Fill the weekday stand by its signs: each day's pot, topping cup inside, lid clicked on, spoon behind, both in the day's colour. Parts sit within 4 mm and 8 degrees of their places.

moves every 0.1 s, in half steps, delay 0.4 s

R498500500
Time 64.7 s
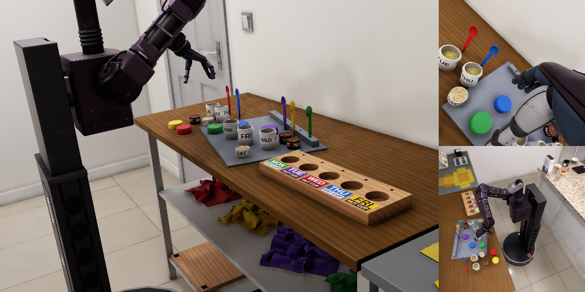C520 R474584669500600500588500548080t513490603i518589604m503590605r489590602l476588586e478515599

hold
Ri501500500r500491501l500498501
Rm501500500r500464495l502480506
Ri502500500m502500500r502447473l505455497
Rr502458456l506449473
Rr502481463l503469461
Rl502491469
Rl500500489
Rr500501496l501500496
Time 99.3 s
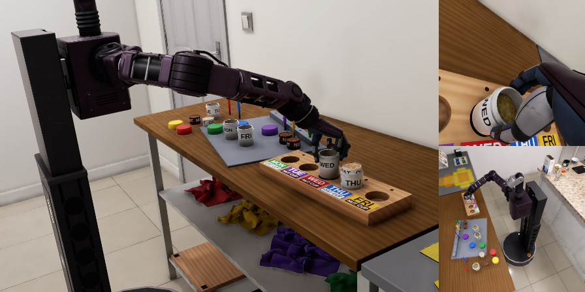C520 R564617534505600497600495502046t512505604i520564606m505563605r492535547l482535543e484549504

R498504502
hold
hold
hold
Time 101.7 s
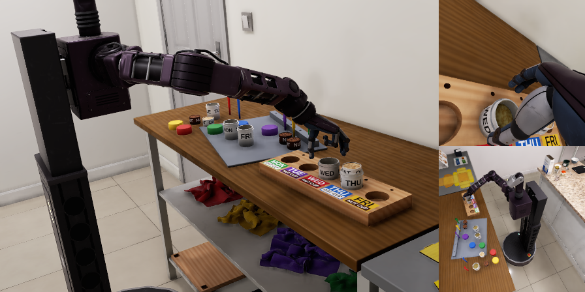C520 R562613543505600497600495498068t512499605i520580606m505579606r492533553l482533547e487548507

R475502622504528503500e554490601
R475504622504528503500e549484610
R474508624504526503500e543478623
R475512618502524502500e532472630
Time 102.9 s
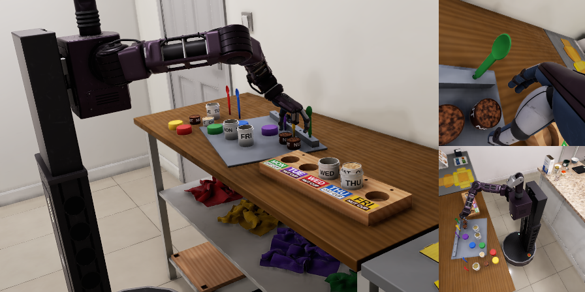C520 R549620606500600500589500455067t512499605i520579606m505579606r492534555l482533550e508543561

hold
R498506502t500504500i500497500m500496500
R498514502
R498518502t500504500m500495500
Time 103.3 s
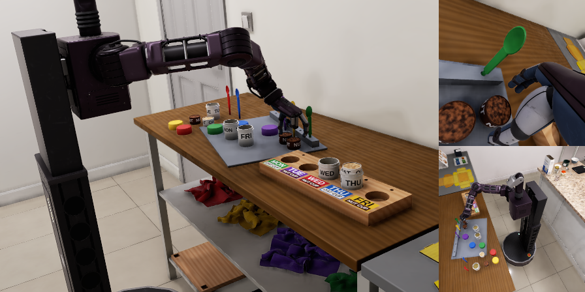C520 R549622607500600500589500455067t512499605i520579606m505579606r492534555l482533550e508544561

R500516500t500504500i500497500m500495500
R498514500t500504500m500495500
R498514500t500504500i500497500m500495500
R498512502t500504500i500497500m500495500
R498508502t500504500m500495500
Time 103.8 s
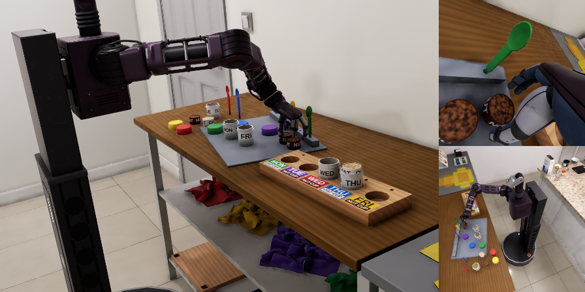C520 R549625607500600500589500455058t513504605i520575606m505574606r492534555l482533550e508546562

Rt500504500i500497500m500495500
Rt500504500i500497500m500494500
Rt500504500i500497500m500494500
Rt500499500i500496500m500499500
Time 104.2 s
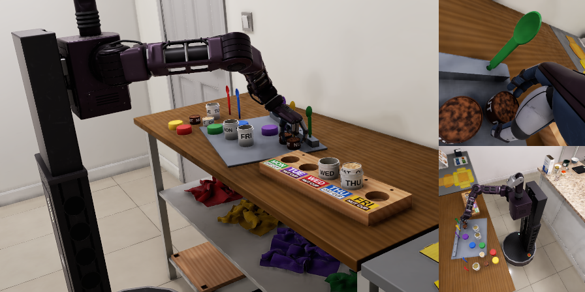C520 R549627607500600500589500455049t513508605i520572606m505568606r492534555l482533550e508548563

Ri500495500
Ri500495499
Ri500494500
Ri500494500
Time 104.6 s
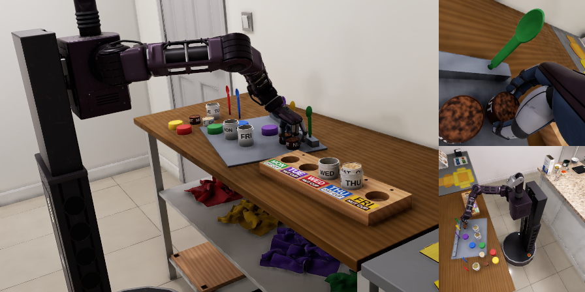C520 R549628607500600500589500455042t513511605i520568606m505563606r492534555l482533550e508548563

Rt500502500i500499500m500498499
Rt500508499i499499499m500496499r500500499l500500499
Rt501513499i499497499m500494499r500500498l501500498
Rt501514499i499495499m500494499r500500497
